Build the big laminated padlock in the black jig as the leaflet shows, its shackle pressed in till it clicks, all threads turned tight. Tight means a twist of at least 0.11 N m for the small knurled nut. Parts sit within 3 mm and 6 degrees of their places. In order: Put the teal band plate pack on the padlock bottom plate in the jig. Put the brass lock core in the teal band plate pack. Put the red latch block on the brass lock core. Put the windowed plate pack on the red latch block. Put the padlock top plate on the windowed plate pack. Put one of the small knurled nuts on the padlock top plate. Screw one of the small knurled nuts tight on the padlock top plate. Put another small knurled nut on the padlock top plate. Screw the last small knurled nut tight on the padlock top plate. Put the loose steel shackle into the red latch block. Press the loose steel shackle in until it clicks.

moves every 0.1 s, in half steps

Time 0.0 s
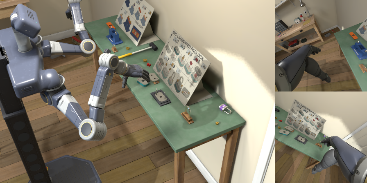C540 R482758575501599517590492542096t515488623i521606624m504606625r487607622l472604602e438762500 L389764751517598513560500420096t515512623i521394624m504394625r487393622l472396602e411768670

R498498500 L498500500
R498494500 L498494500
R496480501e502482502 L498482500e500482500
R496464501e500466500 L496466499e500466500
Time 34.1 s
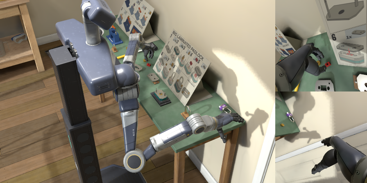C540 R592794523557582495559463572096t515488623i521606624m504606625r487607622l472604602e481788479 L501824720501600500446500416028t515475624i524431625m507431626r490460566l478461560e468796628

hold
hold
L498510500
L496522499500498500500
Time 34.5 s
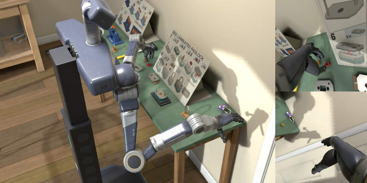C540 R592794523557582495559463572096t515488623i521606624m504606625r487607622l472604602e481787479 L501826720501600500447501415028t515475624i524431625m507431626r490460566l478461560e467797628

L496534497e493504491
L496538497
L498534498
L498526500
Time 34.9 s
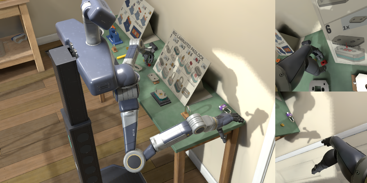C540 R592794523557582495559463572096t515488623i521606624m504606625r487607622l472604602e481787479 L501833720500600500447500415028t515475624i524431625m507431626r490460566l478461560e465798626

L498518502
L496512499
hold
L498500500
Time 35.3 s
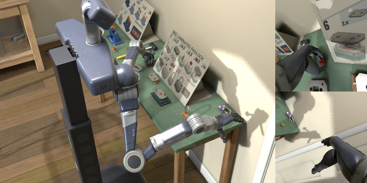C540 R592794523557582495559463572096t515488623i521606624m504606625r487607622l472604602e481787479 L500835720500600500447500415028t515475624i524431625m507431626r490460566l478461560e464799626

L498498502500500502500
hold
L498500500500500500500
Lt500497501i500504500m500505500
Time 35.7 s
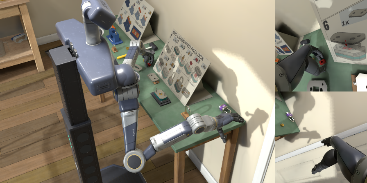C540 R592794523557582495559463572096t515488623i521606624m504606625r487607622l472604602e481787479 L500835720500600500447500415028t515475624i524431625m507431626r490460566l478461560e464798626

Lt500496501i500505500m500506500
Lt500495500i500505500m500506500
Lt500494500i500505500m500506500
Lt500494500i500505500m500506500
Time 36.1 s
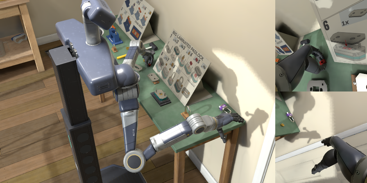C540 R592794523557582495559463572096t515488623i521606624m504606625r487607622l472604602e481787479 L500835720500600500447500415014t515468625i524438626m507440626r490460566l478461560e464798626

Lt500495500i500505500m500506500
Lt500499500i500506500m500502500
Lt500495498i500502499m500503498
Lt501487496i499504498m499506497r500500498l501499498
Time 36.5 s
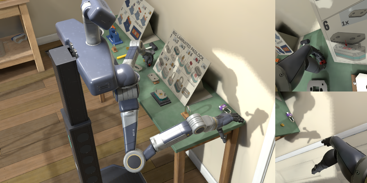C540 R592794523557582495559463572096t515488623i521606624m504606625r487607622l472604602e481787479 L500835720500600500447500415011t515467625i524441626m507442626r490460566l478461560e464798626

Lt502480493i498506497m499508496r500500497
Li498507497r500500497l501500497
Lt501482494i499508497m500509496r500500497l500500497
Lt501483494i499509497r500500497
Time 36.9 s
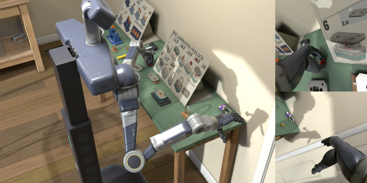C540 R592794523557582495559463572096t515488623i521606624m504606625r487607622l472604602e481787479 L500835720500600500447500415009t516465624i524441625m507442626r490460562l479460556e464798626

Lr500500497l500500498
Lr500500497l501499498
L498496500
L498482500r500499497l500499498
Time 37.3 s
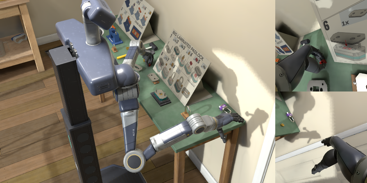C540 R592794523557582495559463572096t515488623i521606624m504606625r487607622l472604602e481787479 L500835719500600500447500415009t516466624i524441625m507442626r490460559l479459554e464798626

L497466493
L493458469500506500500
L491458440500510500500r499499499l500499498
L486464419500514500500
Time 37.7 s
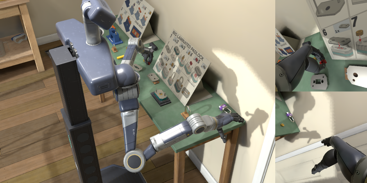C540 R592794523557582495559463572096t515488623i521606624m504606625r487607622l472604602e481787479 L499826711500600501443501418009t516466624i524441625m507442626r490459557l478458551e461800622

L482470406498516500500
L480474402498516500500r500498499e409526470
L484476403498516500500
L488478403498516500500
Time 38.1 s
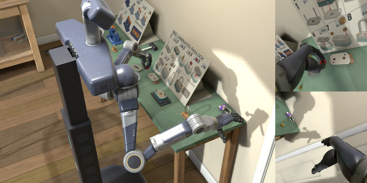C540 R592794523557582495559463571096t515488623i521606624m504606625r487607622l472604602e481787479 L496820689500600501434501425009t516466624i524441625m507442626r490457556l478458551e440806616

L493480402498516500500
L501480401498518500500
L509482400498520502500
L521486402498520502500
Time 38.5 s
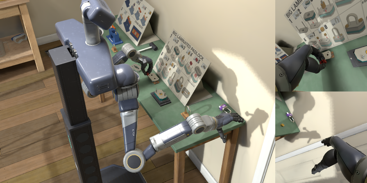C540 R592794523557582495559463572096t515488623i521606624m504606625r487607622l472604602e481787479 L497816668500600501424501435009t516466624i524441625m507442626r490457556l478458551e417806626

L530490405498520500500
L540492409498520500500
L548494412498518500500
L551498415498518500500
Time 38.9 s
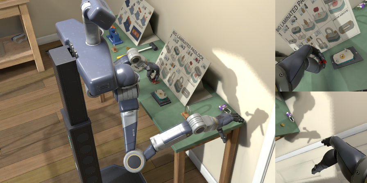C540 R592794523557582495559463572096t515488623i521606624m504606625r487607622l472604602e481787479 L507815648500600500416500446009t516466624i524441625m507442626r490457556l478458551e420807626

L553502419500520500500
L544512434500516500500
L529522452500512500500
L514526476
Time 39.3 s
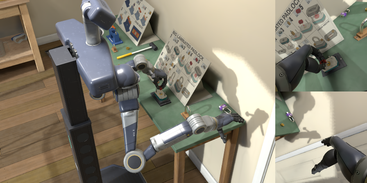C540 R592794523557582495559463571096t515488623i521606624m504606625r487607622l472604602e481787479 L516818635499600501410500456009t516466624i524441625m507442626r490457556l478458551e426807622

L501526494
L498516502
L498506502
hold
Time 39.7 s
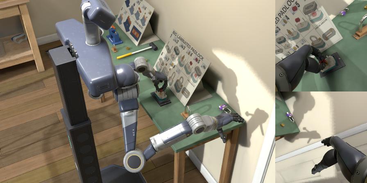C540 R592794523557582495559463572096t515488623i521606624m504606625r487607622l472604602e481787479 L516821635500600501410500456009t516466624i524441625m507442626r490457556l478458551e424807624

hold
L498500502500502498500
L496502501500504498500
L496504501498506498500
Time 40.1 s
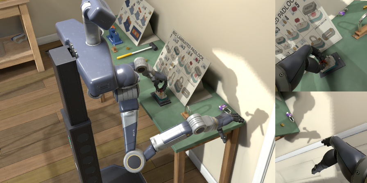C540 R592794523557582495559463571096t515488623i521606624m504606625r487607622l472604602e481787479 L516822635500600501409501458009t516466624i524441625m507442626r490457556l478458551e423807625

L498504502498506498500
L498508502500504498500
L498512500
L498510500500502498500
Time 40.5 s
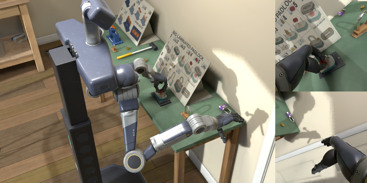C540 R592794523557582495559463571096t515488623i521606624m504606625r487607622l472604602e481787479 L516824635501600500408501460009t516466624i524441625m507442626r490457556l478458551e421807627

L498506502t502483494i498508497m498510495
hold
hold
hold
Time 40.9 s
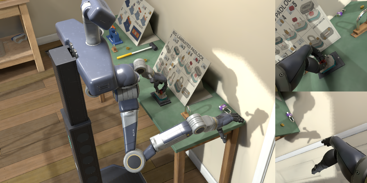C540 R592794523557582495559463572096t515488623i521606624m504606625r487607622l472604602e481787479 L516824635502600501408502461009t516466624i523441625m505443625r490457556l478458551e420807627

L496502499
L496506499
L498508502
L498508502
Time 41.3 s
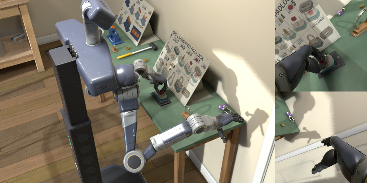C540 R592794523557582495559463571096t515488623i521606624m504606625r487607622l472604602e481787479 L516826635502600501408502461009t516466624i523441625m505443625r490457556l478458551e419806628

L498506502
L498504500
hold
Lt500483494m500509496
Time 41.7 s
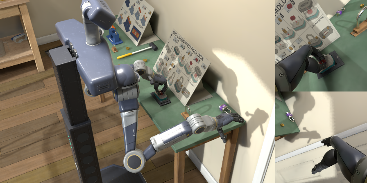C540 R592794523557582495559463571096t515488623i521606624m504606625r487607622l472604602e481787479 L516827635502600501408502461009t516466624i523441625m505443625r490457556l478458551e419806628

hold
hold
Lt501491498i500504499m500505498
Lt501500500i500499500m500501500
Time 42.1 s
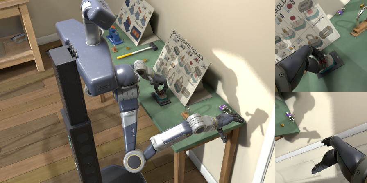C540 R592794523557582495559463571096t515488623i521606624m504606625r487607622l472604602e481787479 L516827635502600501408502461010t515466625i523441625m506442626r490457556l478458551e419806628

Lt500501500i500498500m500499500
Lt500502500i500497500m500497500
Lt500503500i500496500m499496500
Lt500507499i500493500m500492499r500501502l500501501
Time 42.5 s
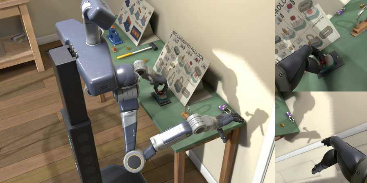C540 R592794523557582495559463571096t515488623i521606624m504606625r487607622l472604602e481787479 L516827635502600501408502461017t515470625i523436625m505438626r490457556l478458551e419806628

Lt500505500i500495500r500500504l501503503
Lm501495500r500501503l500501504
Lr500502506l500501503
Ll500501505
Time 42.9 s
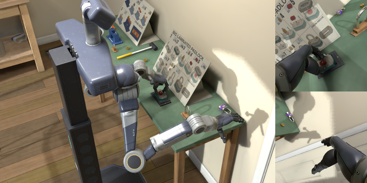C540 R592794523557582495559463571096t515488623i521606624m504606625r487607622l472604602e481787479 L516827635502600501408502461026t515474625i523432625m506432625r490459562l478460555e419806628

Lr500499503
Lr500500502l501500504
Lr500500502l501500502
hold
Lr500501501
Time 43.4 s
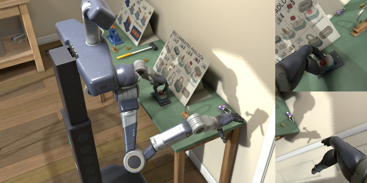C540 R592794523557582495559463571096t515488623i521606624m504606625r487607622l472604602e481787479 L516827635502600501408502461026t515474625i523432625m506432625r490459565l479461560e419806628

L498490502t500508500i500492500m500492500
L498472502t500516500i500484500m500484500
L492454513500498500500t500518500i500482500m500482500
L481444534500496500500
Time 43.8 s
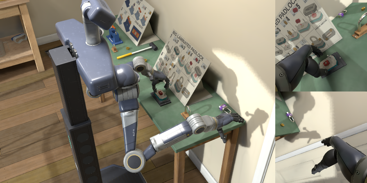C540 R592794523557582495559463571096t515488623i521606624m504606625r487607622l472604602e481787479 L515820637502600501408502460060t515490625i523415625m506415626r490460566l479461560e421807626

L469450560500494500500
L459468583498492502500m500499500
L453486598498490502500
L450494602500488500500
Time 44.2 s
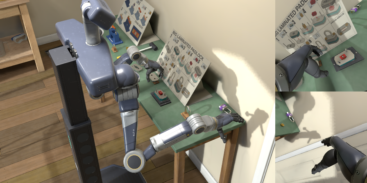C540 R592794523557582495559463572096t515488623i521606624m504606625r487607622l472604602e481787479 L507814656501600500411501454066t515494625i523413625m506413626r490460566l479461560e423807623

L448498601502488500500
L448500601500490500500
L451500600500490500500e559500472
L453500600500488500500e592496469
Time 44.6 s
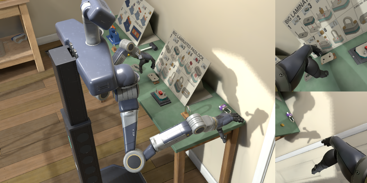C540 R592794523557582495559463571096t515488623i521606624m504606625r487607622l472604602e481787479 L496814678501600500415501447066t515494625i523413625m506413626r490460566l479461560e429807619

L453502598500488502500
L450500602502488502500
L450502602502490502500
L448508601502490502500
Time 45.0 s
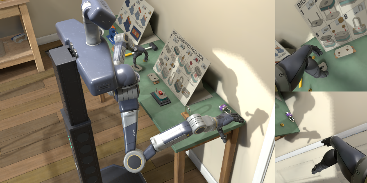C540 R592794523557582495559463571096t515488623i521606624m504606625r487607622l472604602e481787479 L486814700501600499420500440066t515494625i523413625m506413626r490460566l479461560e453803621

L454520588502490500500
L466534564502492500500e522490530
L481540535
L492538513
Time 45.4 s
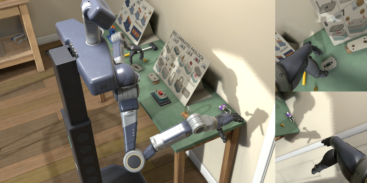C540 R592794523557582495559463572096t515488623i521606624m504606625r487607622l472604602e481788479 L480822712500600499423500436066t515494625i523413625m506413626r490460566l479461560e460800628

L498526502
L498510498
hold
L498500500
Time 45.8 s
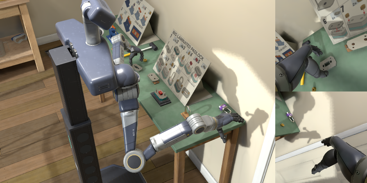C540 R592794523557582495559463572096t515488623i521606624m504606625r487607622l472604602e481787479 L480824712500600500423500436066t515494625i523413625m506413626r490460566l479461560e458802627

hold
hold
L498510500500498500500
L498522500
L498532500
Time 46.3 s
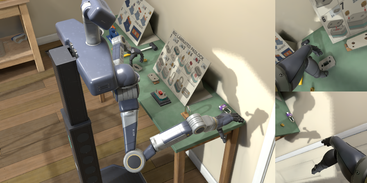C540 R592794523557582495559463572096t515488623i521606624m504606625r487607622l472604602e481787479 L480827712500600500424500436066t515494625i523413625m506413626r490460566l479461560e456802626

L498536500
L498534500
L498526500
L498518500
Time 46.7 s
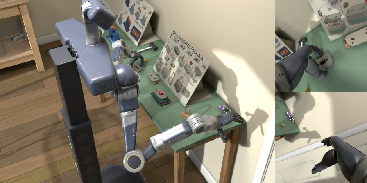C540 R592794523557582495559463572096t515488623i521606624m504606625r487607622l472604602e481787479 L480834711500600500423500436066t515494625i523413625m506413626r490460566l479461560e452804624

L498512500
hold
hold
hold
Lt500497500i500505500m500505500
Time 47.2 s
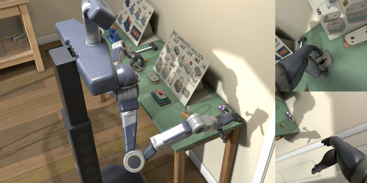C540 R592794523557582495559463572096t515488623i521606624m504606625r487607622l472604602e481787479 L480835711500600500423500436066t515494625i523413625m506413626r490460566l479461560e451804624

hold
Lt500496500i500505500m500505500
Lt500497500i500505500m500505500
Lt500497500i500505500m500505500
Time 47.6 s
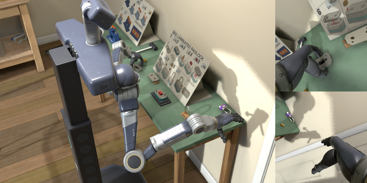C540 R592794523557582495559463572096t515488623i521606624m504606625r487607622l472604602e481787479 L480835711500600500423500436054t515489625i523420625m506420626r490460566l479461560e451804624

Lt500497500i500505500m500505500
Lt500496500i500505500m500506500
Li501500500m500501500
Lt500496500i500499500
Lt500495500
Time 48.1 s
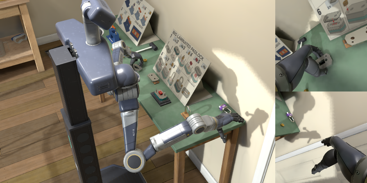C540 R592794523557582495559463572096t515488623i521606624m504606625r487607622l472604602e481787479 L480835711500600500423500436047t515485625i524423625m506423626r490460566l479461560e451804624

Lt499500500
Lt500490498i500506499m500506498r500500499l500500499
Lt501480496i499511499m500512497r500500497l500500498
Lt502471493i499514498m499515496l501500497
Lr500500497
Lt502470492i499514497m499515496r500500497l501499497
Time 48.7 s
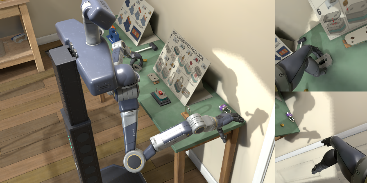C540 R592794523557582495559463572096t515488623i521606624m504606625r487607622l472604602e481787479 L480835711500600500423500436042t515483624i524425625m506425625r490460563l479461557e451804624

Lr500500497
Lr500500497l500500498
Lr500500497l500500498
L498490500
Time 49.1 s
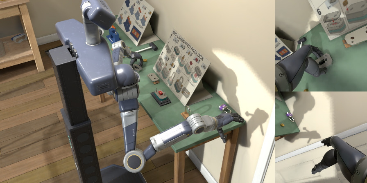C540 R592794523557582495559463572096t515488623i521606624m504606625r487607622l472604602e481787479 L480835711500600500423500436042t515482624i524425625m506425625r490460559l479461554e451804624

L498472498
L507458483500502500500r500499498l500499498e513494496
L521452453500504500500e489502478
L533456426500506500500e454512467
